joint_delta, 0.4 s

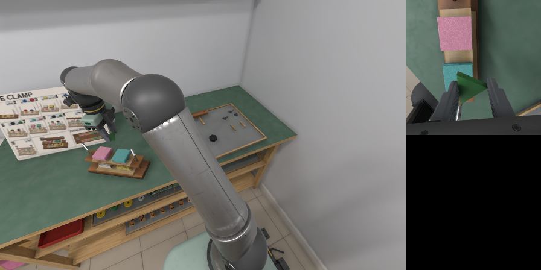R joints -27 30 2 76 -2 74 -32, 548 279 952, 0 -1 -100, 88 -47 0, 36. Torso joints 380. Base. Camera 7 118 1393, 64 -28 -72, -39 -92 0

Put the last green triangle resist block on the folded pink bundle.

R454581503419497498575492 B500500500
